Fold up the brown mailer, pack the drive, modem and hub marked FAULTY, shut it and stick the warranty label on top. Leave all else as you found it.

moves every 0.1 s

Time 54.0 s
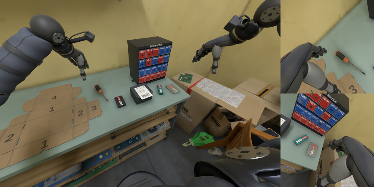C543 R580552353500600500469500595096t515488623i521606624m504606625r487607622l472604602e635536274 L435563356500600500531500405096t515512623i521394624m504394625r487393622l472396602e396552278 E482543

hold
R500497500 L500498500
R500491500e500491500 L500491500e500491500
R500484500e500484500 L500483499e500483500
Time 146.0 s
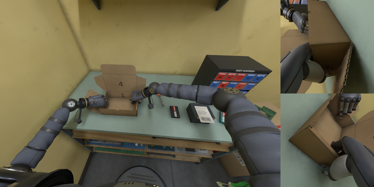C546 R499639359499596528400498505022t516532623i521569625m504568625r488567621l472565610e587568307 L440636360509565575401509503000t515459623i517448625m506455563r490457556l478459551e393613252 E507546

Rt502518494i499486497m501490497r500497499
R505503501t502519493i499485496
hold
Rt502519493m500490497r500497500
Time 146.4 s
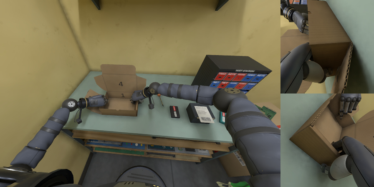C546 R500639359499596528400498505017t516535622i521567625m504566625r488565621l472565610e587568306 L440636360509565575401509503000t515459623i517448625m506455563r490457556l478459551e393613252 E507546

Rt502521492i500484495m500488496l501499500
Rt502522491r500497499l501498500
Rt502522490i499484495m500489496r500496499
Rt502522490m501490497r500496499l500498500
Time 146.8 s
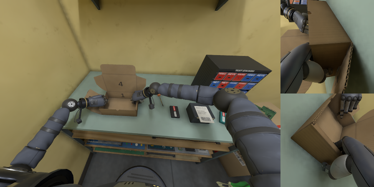C546 R500639359500596528400498505008t516539621i521562624m504562624r488563620l473563610e587568306 L440636360509565575401509503000t515459623i517448625m506455563r490457556l478459551e393613252 E507546

Rt503522490i499487496m501491497r500498500
Rt503521490i500488496m501491497r500498500l500498500
Rt503523490i500487496m500491497l500498500
R498501500504500499500t504524488i500486495m500490496r500498500l500498500 L500507501499500500500t507473487i509540474
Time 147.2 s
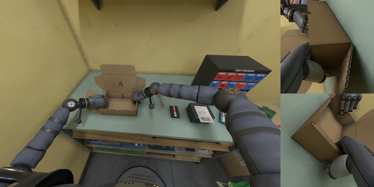C546 R500639359500596528400498505003t515540621i520559624m504559624r487561621l472561610e587568306 L440636360509565575400509503000t515459623i517448625m506455563r490457556l478459551e393613252 E507546

R498501499511500497500t503518493i500490497m500492498l500498500 L501505501498500500500t507478491i508535479
R499502498517500497500t502517493i500491497 L500504502t506481492i507531482
R499503497519500498500t502514495i500493498m500493498 L500505502t506481492i506527485
R499503496518500499500t502513495i500494498m500494497 Lt505481493i505524488
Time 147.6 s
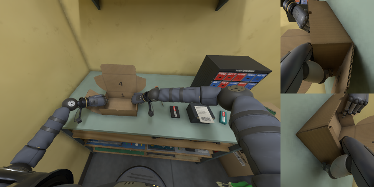C546 R501639359503588548400501505004t515539622i521558624m504559625r487560621l472559610e590565306 L441635360509566574400509503000t515462624i517451625m506455563r490457556l478459551e393613253 E507546

R499503497518500500500t502512496i500495499 Lt505482494i505522489
R499503497519500500500t502511496i500496499m500495497 L500505501t504483494i504521490
R499503498518500499500t502511496m500496498 Li504520490
R499505498517500498500t500513496i499496499m500495499l500498500 Lt505483494i504519491
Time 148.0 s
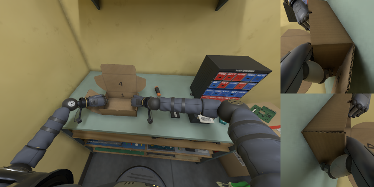C546 R500638359504572569400500506005t519537623i521557624m504558624r487559621l472559610e594578301 L441635360509566575400509503000t515463624i517451625m506455563r490457556l478459551e393613252 E507546

R500507497518499498500t498514495 Lt505484494
R501510496517499499500t498515495i500496499m500497499 Li504518491
R501512496516499499500
R502515497515498498500 Lt505484495
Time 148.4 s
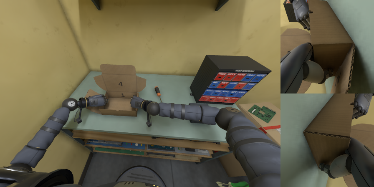C546 R500636359506561579400500507005t520535624i521555624m504556624r487559621l472557610e595586298 L441635361509566575400509503000t515463624i517450625m506455563r490457556l478459551e393613253 E507546

R502517497513498498500t498516494 Li504518492
R502519496509498500500e503525486
Re504523486
hold
